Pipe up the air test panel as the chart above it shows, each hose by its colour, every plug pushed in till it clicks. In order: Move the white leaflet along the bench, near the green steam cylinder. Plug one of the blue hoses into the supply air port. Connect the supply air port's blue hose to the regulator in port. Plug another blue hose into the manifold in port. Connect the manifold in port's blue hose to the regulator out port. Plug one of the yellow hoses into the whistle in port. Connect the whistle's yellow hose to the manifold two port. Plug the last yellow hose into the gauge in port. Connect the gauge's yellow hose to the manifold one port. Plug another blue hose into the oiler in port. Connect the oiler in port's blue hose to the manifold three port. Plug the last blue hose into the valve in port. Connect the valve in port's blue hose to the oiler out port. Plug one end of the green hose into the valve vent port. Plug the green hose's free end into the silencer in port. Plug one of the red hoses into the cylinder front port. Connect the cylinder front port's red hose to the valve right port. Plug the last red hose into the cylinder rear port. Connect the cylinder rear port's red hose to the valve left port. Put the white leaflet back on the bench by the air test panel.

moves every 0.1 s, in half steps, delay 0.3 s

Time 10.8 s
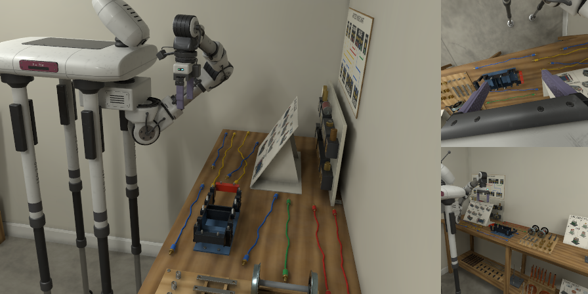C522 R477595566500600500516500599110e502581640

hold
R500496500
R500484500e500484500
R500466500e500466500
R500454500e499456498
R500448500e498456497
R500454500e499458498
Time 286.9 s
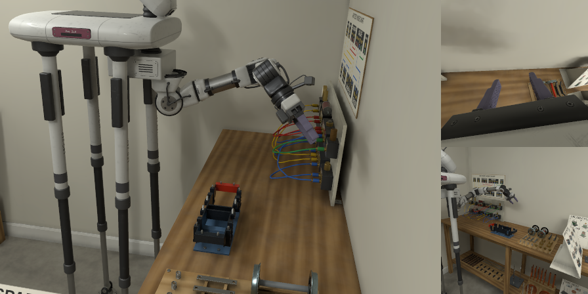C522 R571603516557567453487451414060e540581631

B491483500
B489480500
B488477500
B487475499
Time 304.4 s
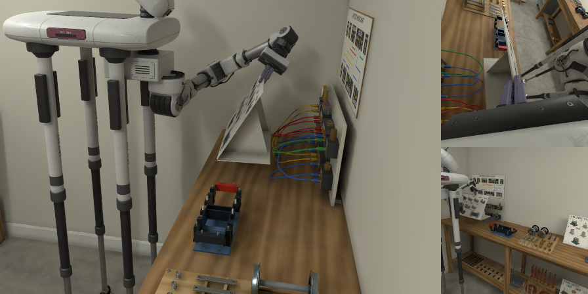C522 R542592636456567440413451509003e498598704

R496570505501498502500e479532515
R496574505
R498568504e484526512
R500558503e480502509
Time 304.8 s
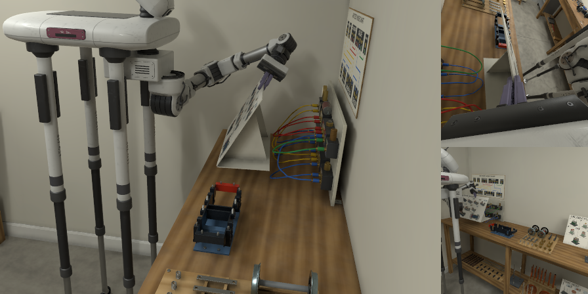C522 R542603637457567440413451509003e494601707

R502548503e487504506
R511538502e503510500
R523528498
R532518500
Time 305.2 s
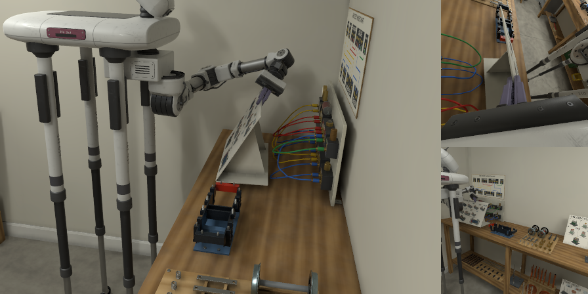C522 R542616637457567439413451508003e490605709

R536508499
R539502500500500500500
R540500498500502500500
R539498500
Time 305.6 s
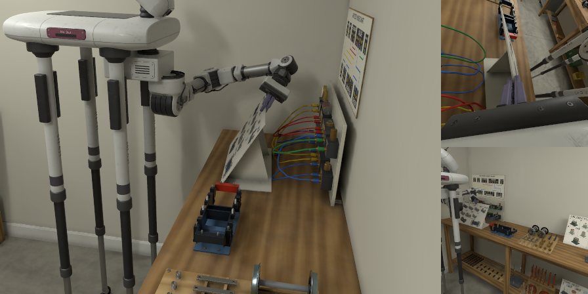C522 R548620637456567440413451509003e495607707

R537498496
R535498497500502497500e523478484
R533498499500504497500e520464483
R535500497500504497500e522472482
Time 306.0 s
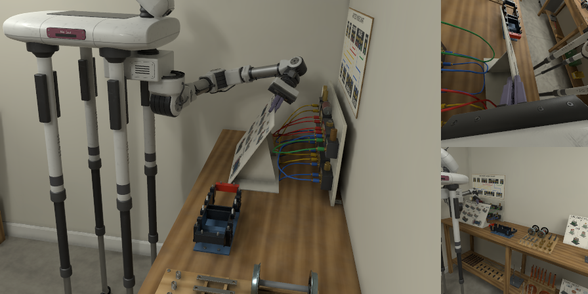C522 R556620637455566440414450509003e502606703

R535500497499504496500
R535500497
R532502497500504493500
R523506498e510494490
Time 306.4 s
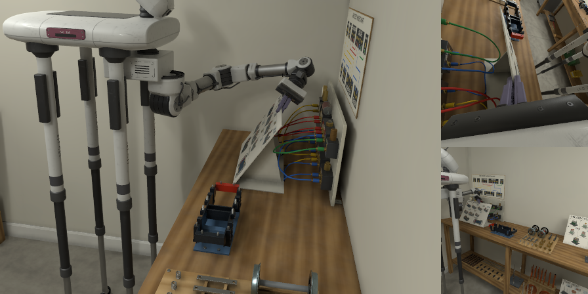C522 R564620636452565442415448512003e508601698

R513508498e499488498
R507508500e495492503
hold
hold
